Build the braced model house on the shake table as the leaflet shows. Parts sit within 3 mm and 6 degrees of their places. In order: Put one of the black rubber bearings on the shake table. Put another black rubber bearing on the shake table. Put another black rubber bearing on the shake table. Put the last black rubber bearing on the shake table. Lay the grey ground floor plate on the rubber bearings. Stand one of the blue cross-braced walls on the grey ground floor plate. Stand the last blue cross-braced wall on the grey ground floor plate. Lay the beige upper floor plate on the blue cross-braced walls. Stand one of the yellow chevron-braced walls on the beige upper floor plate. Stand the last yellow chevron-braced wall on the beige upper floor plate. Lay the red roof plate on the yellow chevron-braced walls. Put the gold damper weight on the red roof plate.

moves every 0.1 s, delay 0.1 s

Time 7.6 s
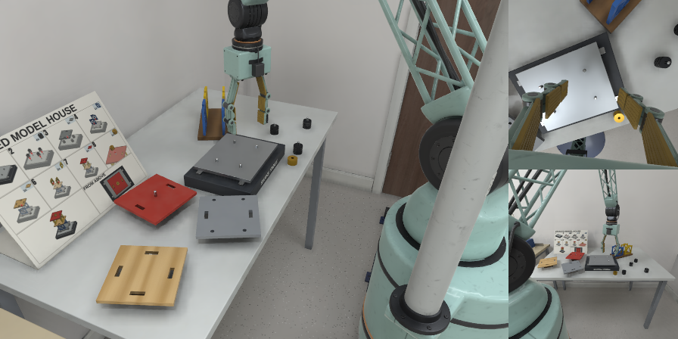C534 R499647540500600498579501561100e536464484

R525508547502505499461
R525508546502505499500
R525508546502505500500
R525509546502505500500
R524511545502505499500
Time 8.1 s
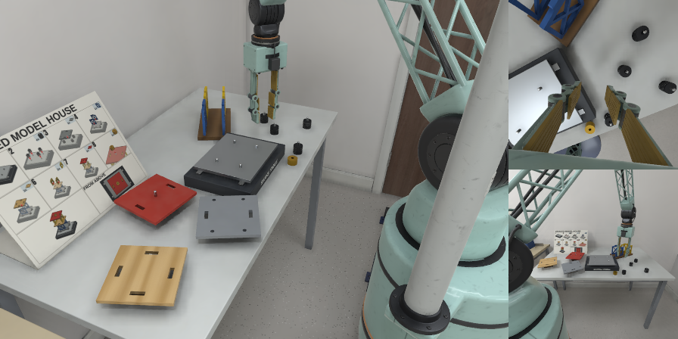C534 R513651566499600498584502554054e544473500

R521514542503505499500
R516517531503504499500
R511519520
R505516510
R502509505
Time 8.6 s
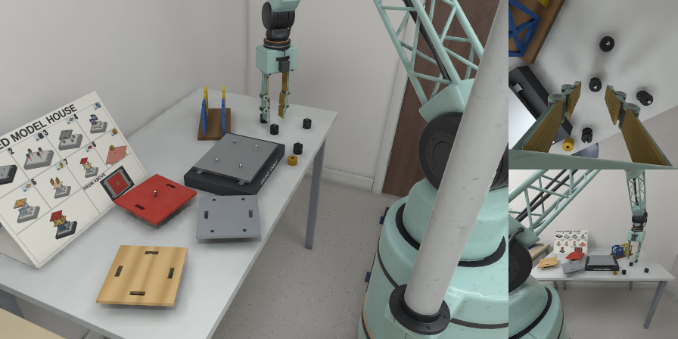C534 R522659583500600498588501548054e550484513

R500503501
R500501500501501500500
hold
hold
R499510499
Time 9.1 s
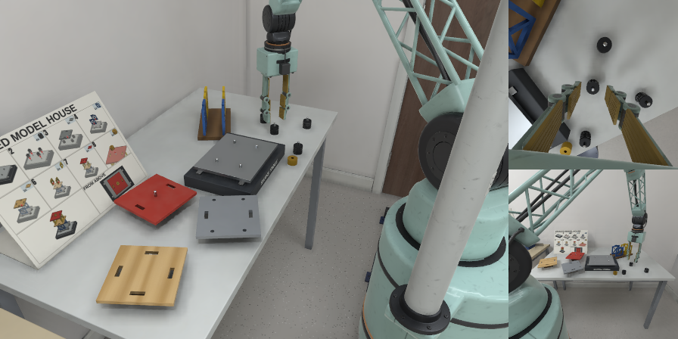C534 R522661584500600500588500547054e550486514

R500520498
R500526499
R500522500501499500500
R500517500
R500510500
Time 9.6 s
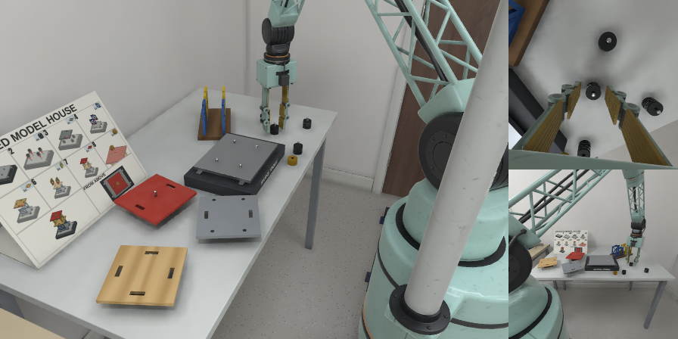C534 R522672583500600500588500548054e548492518

R500504500
hold
hold
R500500500500500500460
R500500500500500500460
R500500500500500500460
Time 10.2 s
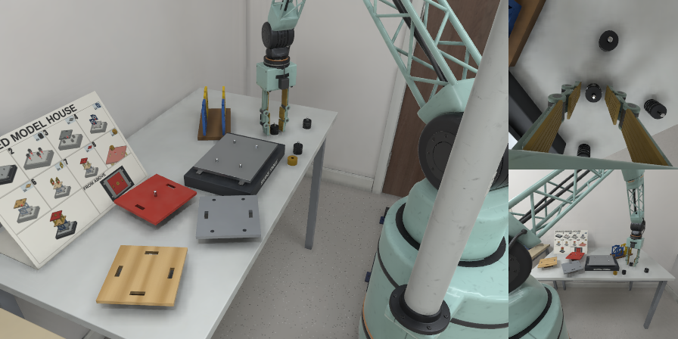C534 R522674583500600500588500548054e547493519

R500500500500500500460
R500500500500500500465
hold
hold
hold
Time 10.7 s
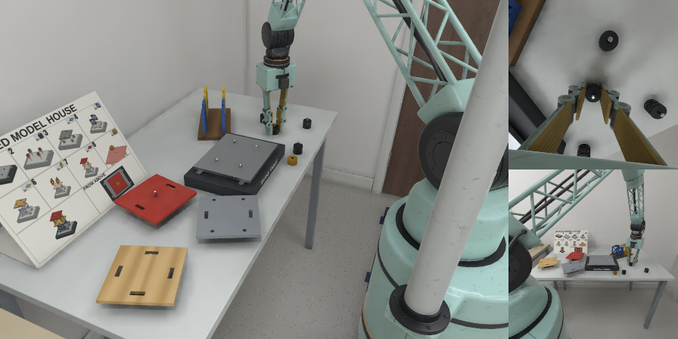C534 R522674583500600500588500548030e547493519

R499490498500501500500
R496479495
R489470486500502500500
R481469477499504500500
R475471469499505499500
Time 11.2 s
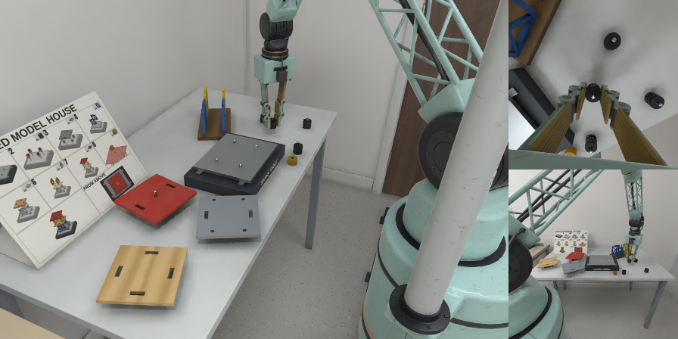C534 R519664579500600501589500545030e547487514

R471475465499506499500
R469479463499506500500
R469480462498506501500
R468483461498507501500
R468486461498507500500
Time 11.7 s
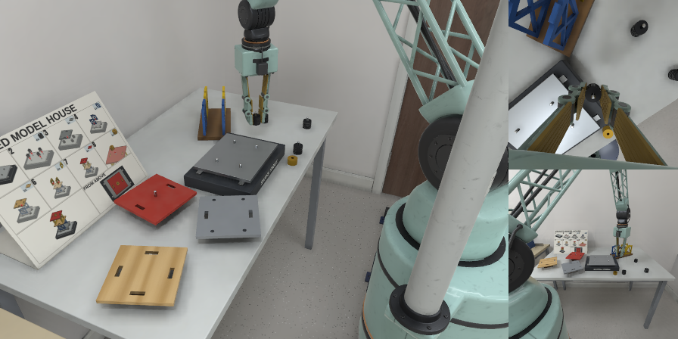C534 R503651559500600502594499535030e539474498

R468493461498507500500
R470500463498506501500
R477510473498504501500
R486516483498503501500
R493516492
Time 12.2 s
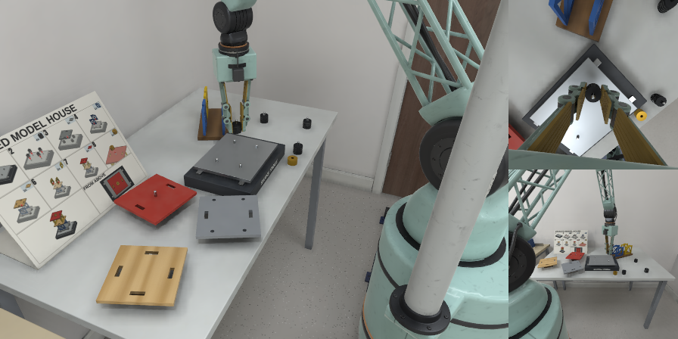C534 R488651541501600502597498524030e529469486

R497510497
R499504499
hold
hold
hold
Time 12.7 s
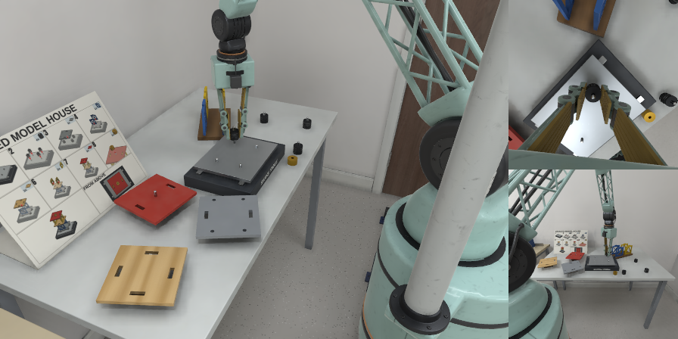C534 R487655539500600500597500523030e526472487

R501501501
R501503501
R500504501
R500504500
R500504500
R500505500
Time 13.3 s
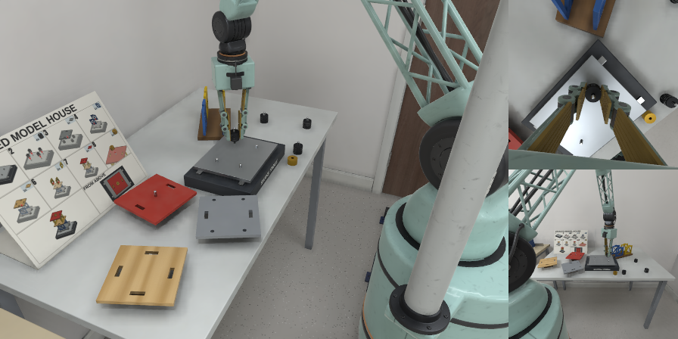C534 R487656540500600500597500523030e526473488

R500505500
R500505500
R500505500
R500505500
hold
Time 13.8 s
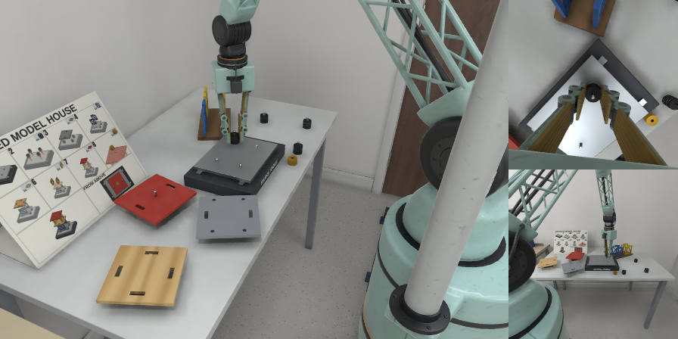C534 R487659540500600500597500523030e525475490

R500501500
hold
hold
R500500500
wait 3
R500500500500500500524
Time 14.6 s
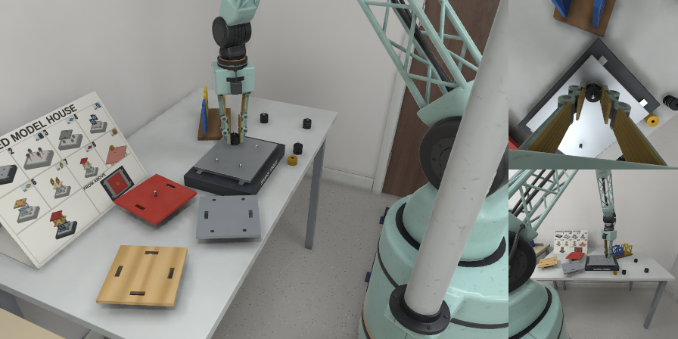C534 R487660540500600500597500523030e525475490

hold
hold
hold
hold
hold
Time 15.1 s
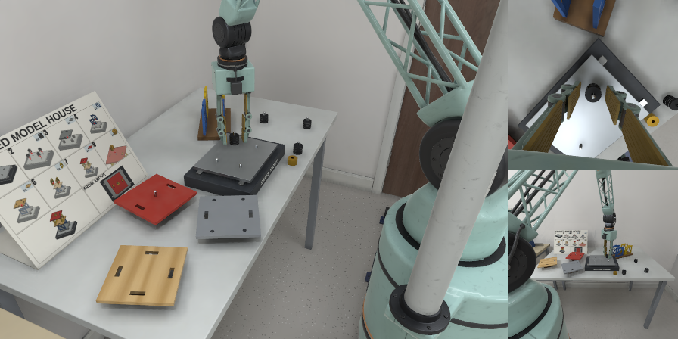C534 R487660540500600500597500523054e525475490

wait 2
R500490500
R501479501
R502466504500501500500
R504461510
R510467523499503500500
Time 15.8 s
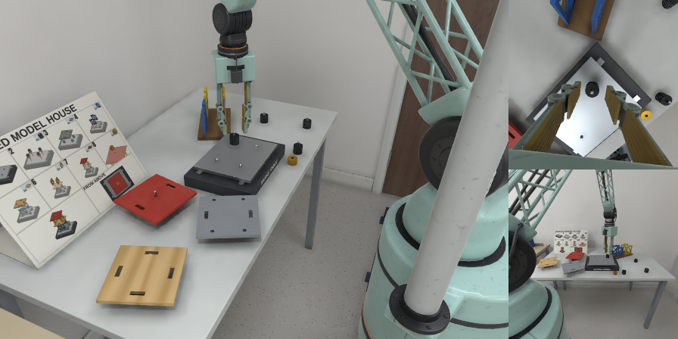C534 R487649541500600501597500523054e528470486

R515479537499504500500
R518494546499505499500
R519501548500506499500
R519508550501506500500
R520512549501505500500
